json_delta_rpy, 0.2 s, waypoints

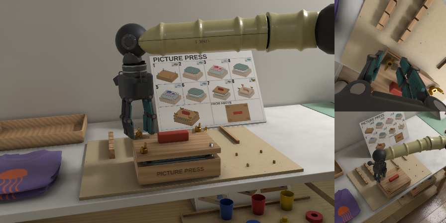R 804 185 112, 0 -1 -100, 22 -98 1, 45. Base. Camera -13 318 376, 93 -25 -26, -26 -96 -4

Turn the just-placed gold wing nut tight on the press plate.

{"arm": {"position": {"x": -0.9, "y": 0.4, "z": -0.2}, "rotation": {"roll": 0.0, "pitch": 0.0, "yaw": 24.5}}, "base": {"forward": -0.1, "left": 0.0, "turn_left": 0.0}}
